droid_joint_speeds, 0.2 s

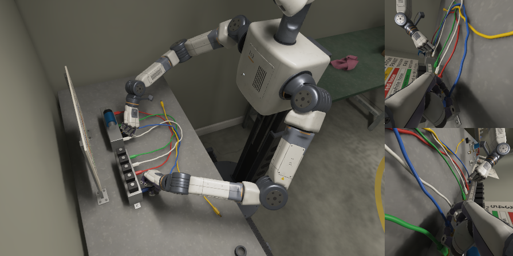R joints 38 41 -53 81 80 -44 -91, 617 -197 38, 57 -3 -82, -8 99 -9, 2, tips 20 33 106, 23 56 108, 6 45 63, -10 43 56, -22 42 51. L joints 28 27 -37 84 61 -50 -80, 607 123 35, 55 1 -84, -2 100 0, 0, tips 18 -37 105, 19 -54 107, 7 -45 62, -10 -42 56, -22 -42 50. Torso joints 832. Base. Camera 716 613 1026, -32 -56 -76, -91 40 9

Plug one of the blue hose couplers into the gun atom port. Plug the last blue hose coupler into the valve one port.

[0.02, -0.07, 0.05, -0.16, 0.16, -0.02, -0.17, 1.00, 0.005, 0.020, -0.017, 0.003, -0.016, -0.014, 0.000, 0.000, 0.000, 0.000, 0.000, 0.000, 0.000, 0.000, 0.000, 0.01, -0.01, 0.00, -0.02, 0.01, 0.00, -0.01, 1.00, 0.000, 0.000, 0.000, 0.000, 0.000, 0.000, 0.000, 0.000, 0.000, 0.000, 0.000, 0.000, 0.000, 0.000, 0.000, 0.000, 0.000, 0.000, 0.00]
